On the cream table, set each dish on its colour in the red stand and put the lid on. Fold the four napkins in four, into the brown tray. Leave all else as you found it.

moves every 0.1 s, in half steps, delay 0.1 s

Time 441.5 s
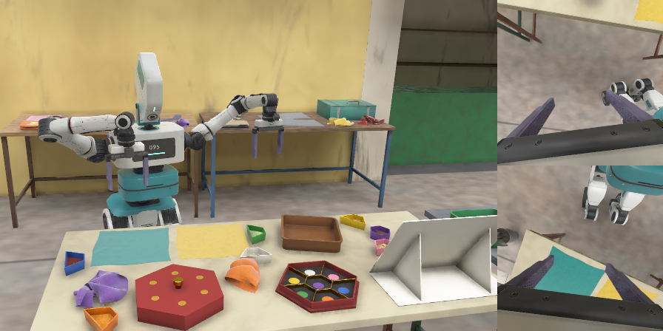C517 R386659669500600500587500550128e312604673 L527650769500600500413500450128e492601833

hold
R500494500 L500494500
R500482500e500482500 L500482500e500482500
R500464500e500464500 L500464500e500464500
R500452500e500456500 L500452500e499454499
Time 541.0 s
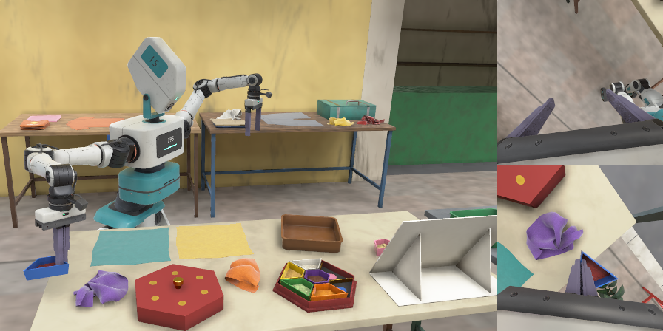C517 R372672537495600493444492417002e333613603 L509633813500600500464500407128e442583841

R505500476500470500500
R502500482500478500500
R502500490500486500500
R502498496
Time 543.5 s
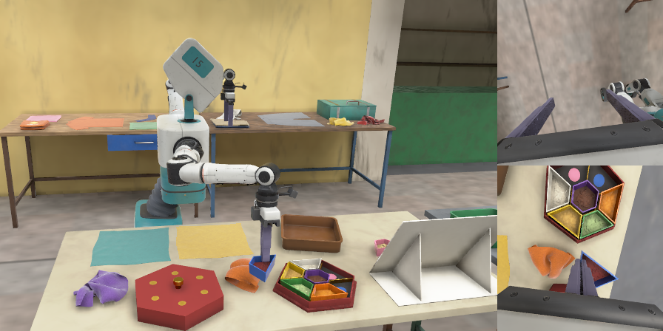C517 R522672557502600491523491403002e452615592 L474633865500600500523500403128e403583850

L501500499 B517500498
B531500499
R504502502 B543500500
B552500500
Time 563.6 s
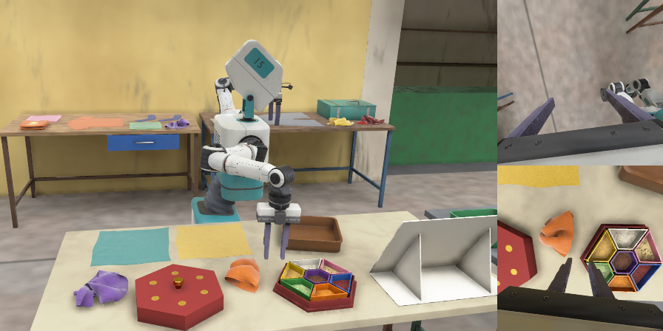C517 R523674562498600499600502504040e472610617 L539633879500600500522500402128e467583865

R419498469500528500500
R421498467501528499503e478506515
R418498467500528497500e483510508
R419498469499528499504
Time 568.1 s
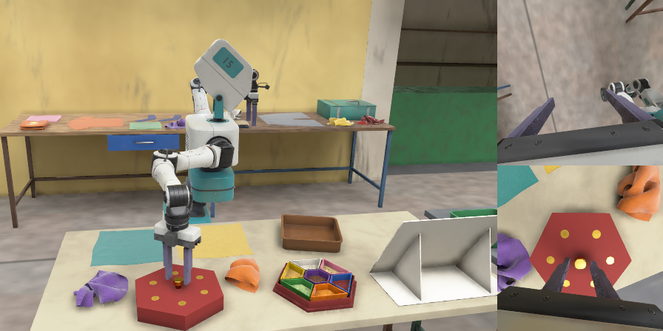C517 R456685541500600500593500462051e433616613 L506633871500600500522500402128e435583857

R501520501
R500512500
R500506500
hold
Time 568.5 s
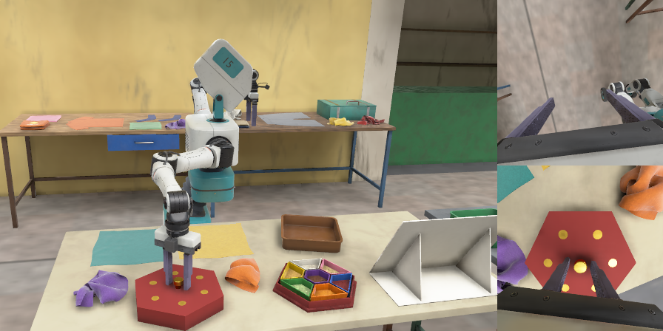C517 R456688542500600500593500462051e433618613 L506633871500600500522500402128e435583857

hold
hold
R500500500500500500460
R500500500500500500460
R500500500500500500460
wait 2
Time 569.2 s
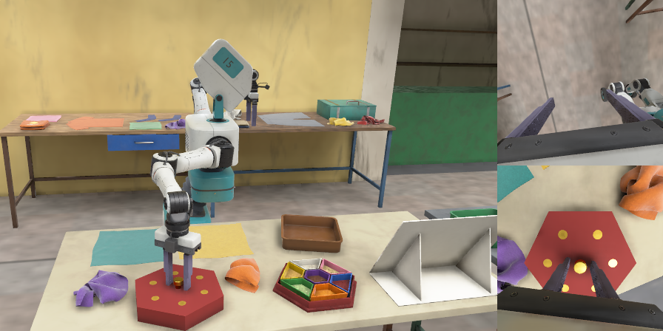C517 R456688542500600500593500462029e433618613 L506633871500600500522500402128e435583857

R500500500500500500471
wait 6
R500494500
R500488500
R500474500
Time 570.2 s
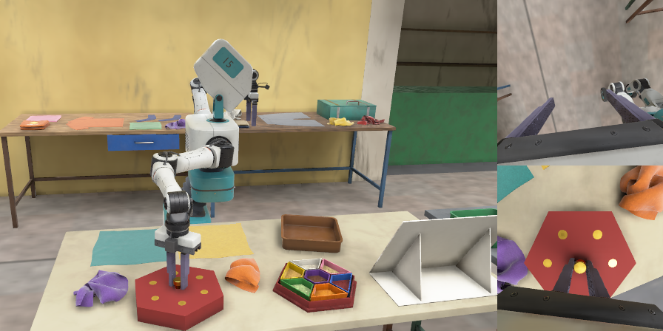C517 R456688542500600500593500462029e433617613 L506633871500600500522500402128e435583857

R500464500
R500454500
R500450500
R500448500
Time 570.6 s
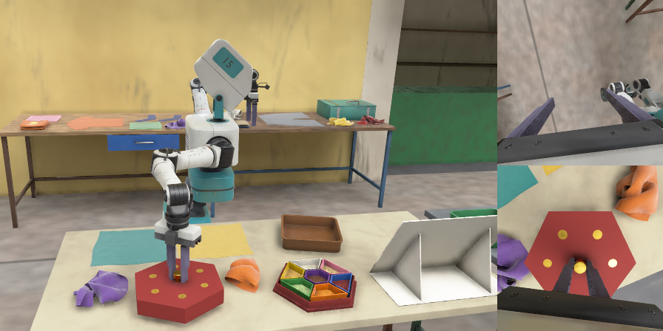C517 R456680541500600500593500462029e434613613 L506633871500600500522500402128e435583857

R501448501
R508454503499498501500
R517462503e503490503
R532472508500496500500e506494497
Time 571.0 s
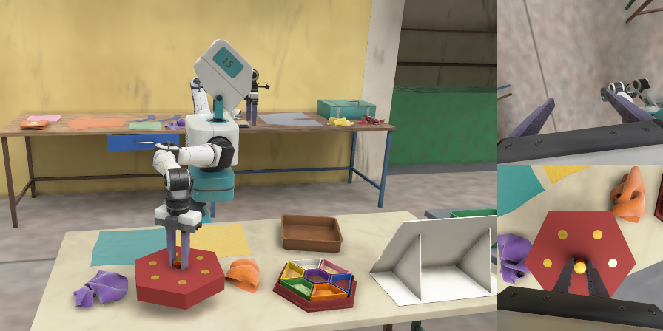C517 R457669542499600500593500463029e435608613 L506633871500600500522500402128e435583857

R546484512501492499500
R559492514500492500500
R567496517499492499500
R571498518499492499500
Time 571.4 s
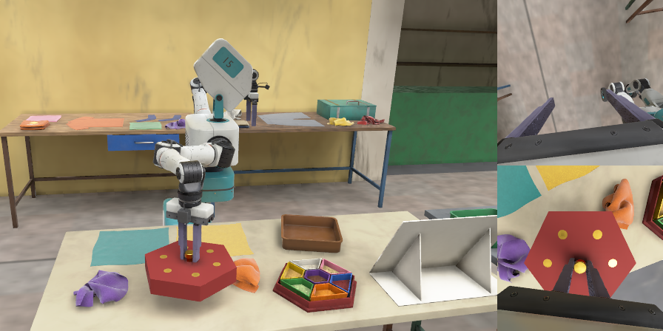C517 R468666544500600499595500468029e437607612 L506633871500600500522500402128e435583857

R570498517501490499500
R570500517501490499500
R570500517500492500500
R570498517500492500500
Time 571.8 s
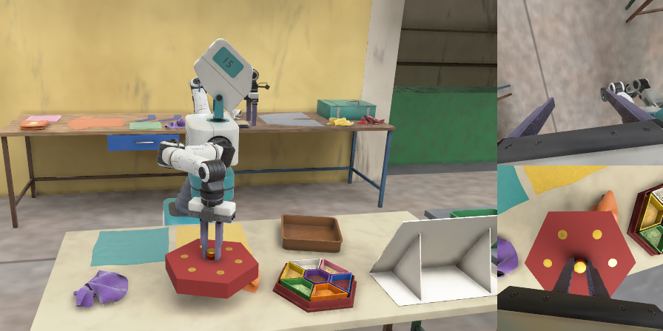C517 R484667548500600500597500474029e442606610 L507633871500600500522500402128e435583857

R570498517500490500500
R571500518500490500500e532506484
R571498518500492500500
R570498517500492497500
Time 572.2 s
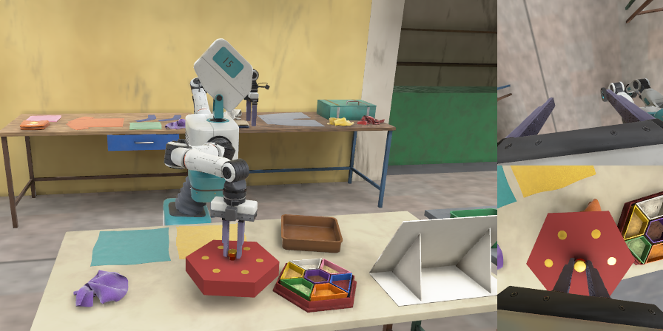C517 R499667552500600500598500481029e449606606 L506633871500600500522500402128e435583857

R570498517500490497500
R570498517500490500500
R570498517500492500500
R569498518500492500500
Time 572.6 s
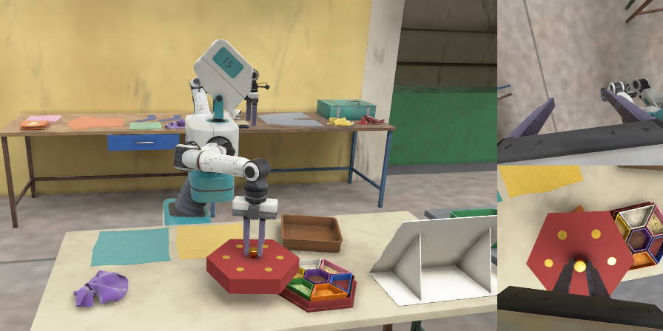C517 R517666556500600500599500489029e458606603 L507633871500600500522500402128e435583857

R569498518500492500500
R570498517500492500500e553514486
R570500517499490499500
R570500517499490499500
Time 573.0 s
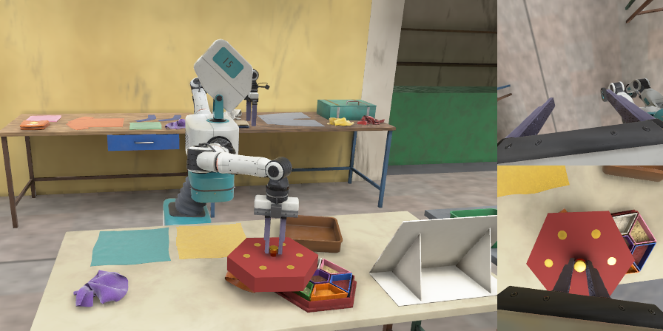C517 R530666560500600500600500494029e469608600 L507633871500600500522500402128e435583857

R569498515500492500500
R570498517501492499500
R570498517499490499500
R570498517499490499500
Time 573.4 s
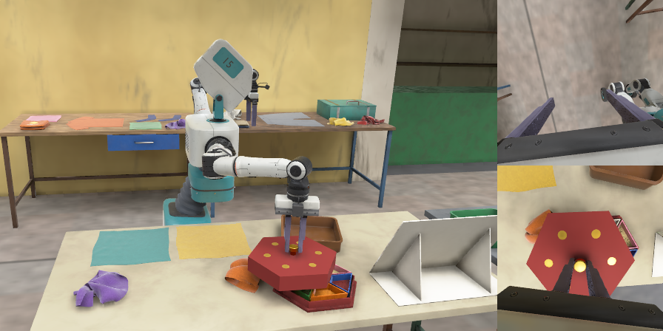C517 R546667563500600500600500501029e483612599 L507633871500600500522500402128e435583857

R567500517500492500500
R557506515500494500500
R546512512499494499500
R530518505
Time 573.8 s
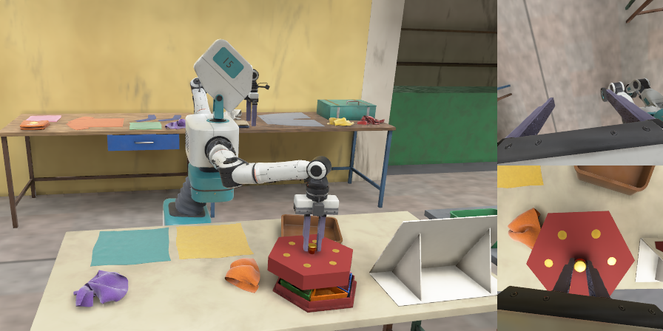C517 R559668567500600500600500507029e496620600 L507633871500600500522500402128e435583857

R517524503
R507528502500498500500
R501524501
R499516499
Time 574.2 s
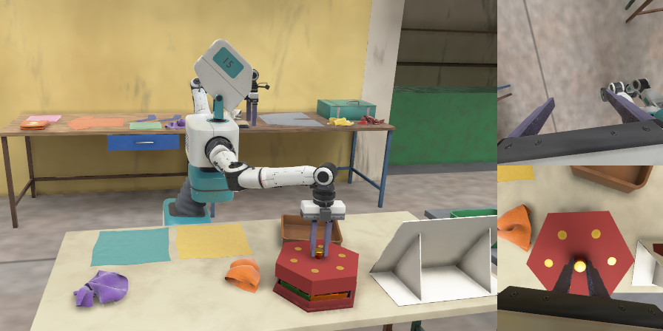C517 R563674567500600500600500509029e497620601 L507633871500600500522500402128e435583857

R499510499
hold
hold
hold
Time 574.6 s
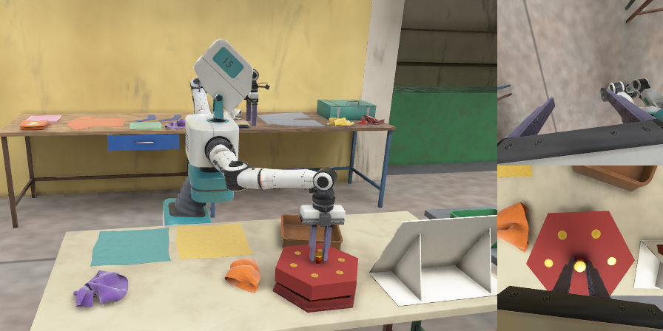C517 R563676567500600500600500509029e496620601 L507633871500600500522500402128e435583857

hold
hold
R500498503
hold
hold
R500498500
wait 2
R500498500500502500500
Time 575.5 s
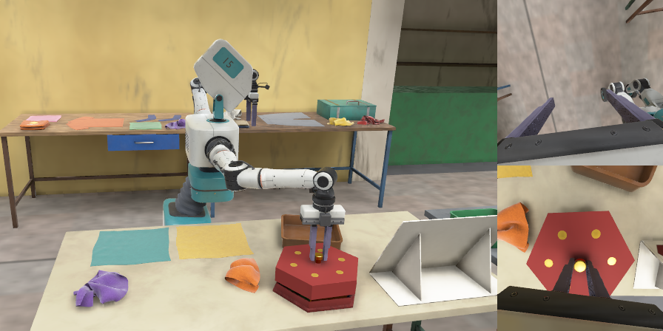C517 R563676567500600500600500509029e496620601 L507633871500600500522500402128e435583857

R500500500
R500502500500504500500
R499506501500504500500
R499508501500504500500
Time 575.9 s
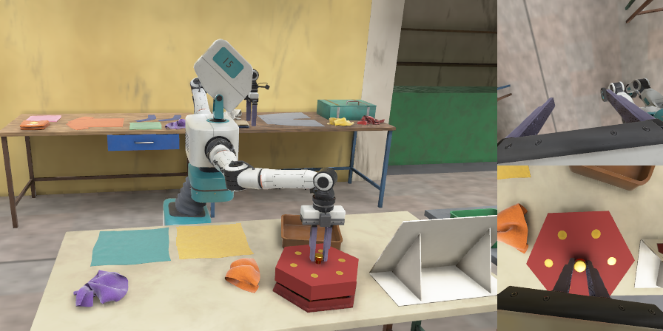C517 R563677567500600500600500506029e496620601 L507633871500600500522500402128e435583857

R499508499500504500500
R499510499
R500512500500502500500
R499512501
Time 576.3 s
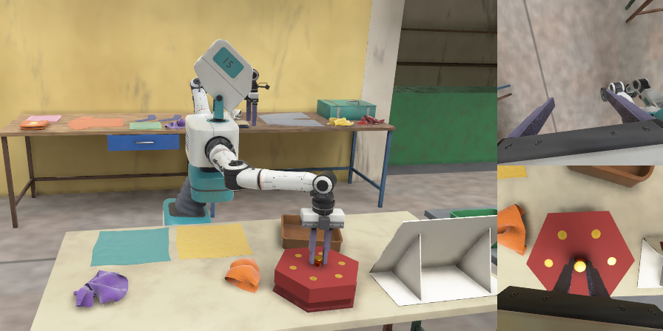C517 R563679567500600500600500504029e495620600 L506633871500600500522500402128e435583857

R500514500
R500514500
R500514500
R499512499
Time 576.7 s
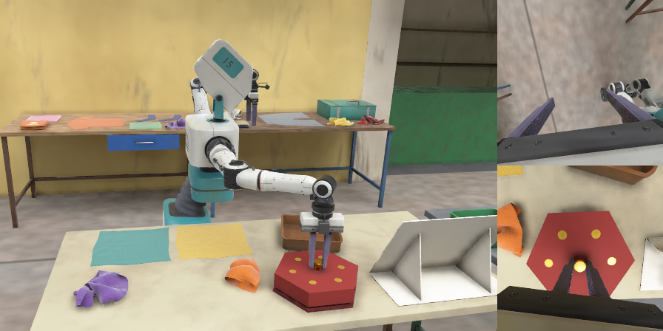C517 R563683567500600500600500504029e495620600 L507633871500600500522500402128e435583857

R499510501
R500508500
R500504500
hold
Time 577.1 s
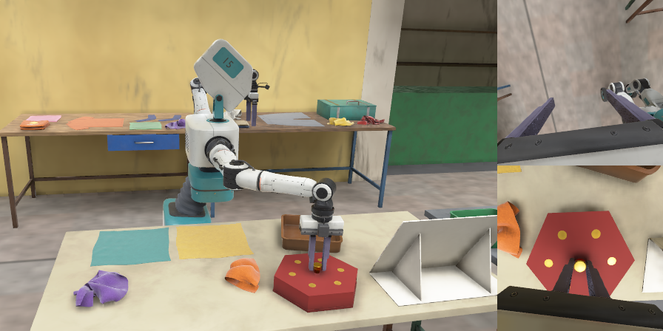C517 R563684567500600500600500504029e495620600 L506633871500600500522500402128e435583857

R500504500
hold
hold
R500504500500500500521
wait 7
